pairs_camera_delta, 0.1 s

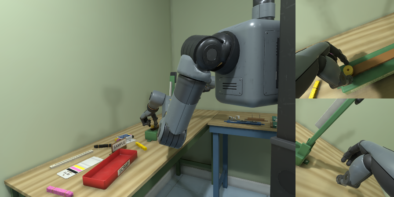R 323 26 1388, -23 91 34, -74 -39 55, 37, tips 17 20 124, 26 73 125, 6 74 124, -13 40 67. L 24 162 1137, 29 87 39, 84 -4 -55, 17, tips 17 -23 124, 25 -69 125, 6 -44 76, -13 -40 67. Camera 392, -5 -99 -13

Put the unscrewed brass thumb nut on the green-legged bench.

R: position x=+0 y=+0 z=+0 rotation rx=+0.0 ry=+0.1 rz=+0.0 grip=+1 thumb thumb_x=+0 thumb_y=+0 thumb_z=+0 index index_x=+0 index_y=+0 index_z=+0 middle middle_x=+0 middle_y=+0 middle_z=+0 ring ring_x=+0 ring_y=+0 ring_z=+0 | L: position x=+0 y=+0 z=+0 rotation rx=+0.0 ry=-0.1 rz=+0.0 grip=-7 thumb thumb_x=+0 thumb_y=-5 thumb_z=+0 index index_x=+0 index_y=+6 index_z=+0 middle middle_x=+0 middle_y=+1 middle_z=-1 ring ring_x=+0 ring_y=+0 ring_z=+0
